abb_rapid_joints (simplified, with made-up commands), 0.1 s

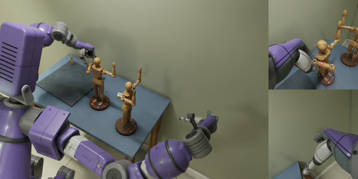R joints 131 111 -48 62 108 -80 29, 311 -695 359, 67 47 -57, 57 -82 0, 96, tips 15 -12 123, 21 106 124, 4 106 125, -13 107 122. L joints 142 17 -75 90 94 -69 46, 520 -125 281, -21 -27 -94, -79 61 0, 7, tips 15 -31 124, 15 -62 125, 6 -45 63, -10 -43 56. Torso joints 229. Base. Camera -340 -616 1094, 68 19 -71, 33 -94 6
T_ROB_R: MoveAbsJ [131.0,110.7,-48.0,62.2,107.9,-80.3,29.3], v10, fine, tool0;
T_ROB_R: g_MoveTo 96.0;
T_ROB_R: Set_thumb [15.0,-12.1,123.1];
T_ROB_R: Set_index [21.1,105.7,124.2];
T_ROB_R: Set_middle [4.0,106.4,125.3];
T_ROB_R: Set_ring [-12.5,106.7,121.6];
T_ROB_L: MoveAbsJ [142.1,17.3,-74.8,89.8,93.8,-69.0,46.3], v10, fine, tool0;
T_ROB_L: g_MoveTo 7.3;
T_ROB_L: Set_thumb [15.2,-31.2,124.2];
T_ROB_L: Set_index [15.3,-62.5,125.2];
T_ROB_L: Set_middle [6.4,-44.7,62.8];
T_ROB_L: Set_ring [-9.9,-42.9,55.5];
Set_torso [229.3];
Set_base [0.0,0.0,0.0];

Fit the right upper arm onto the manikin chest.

T_ROB_R: MoveAbsJ [130.9,110.7,-47.9,62.1,107.9,-80.4,29.3], v10, fine, tool0;
T_ROB_R: Set_index [21.1,105.6,124.3];
T_ROB_R: Set_ring [-12.6,106.7,121.6];
T_ROB_L: MoveAbsJ [142.1,17.3,-74.7,89.8,93.8,-69.0,46.3], v10, fine, tool0;
T_ROB_L: g_MoveTo 0.0;
T_ROB_L: Set_thumb [16.2,-42.7,120.9];
T_ROB_L: Set_index [16.7,-52.2,122.0];
T_ROB_L: Set_middle [6.3,-44.9,63.5];
T_ROB_L: Set_ring [-9.9,-42.1,56.3];
